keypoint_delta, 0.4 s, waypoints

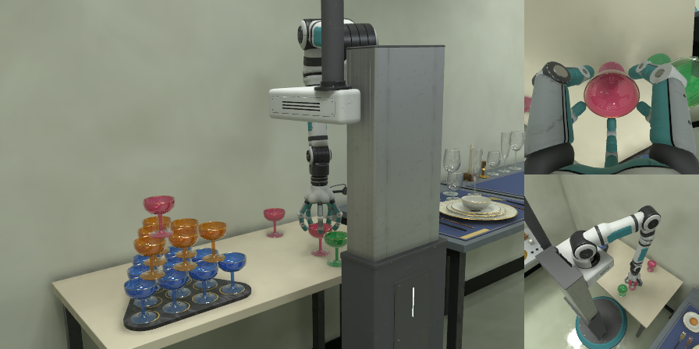R 185 554 1777, 0 100 0, -65 0 -76, 91, tips 0 -54 146, 50 -16 146, 31 43 146, -31 43 146, -51 -17 146. Base. Camera 1398, -1 20 98, 100 3 0

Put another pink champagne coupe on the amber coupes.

R500516499503500504497500497t500499500i502500500m501501500r499501500l499500500 B500500500
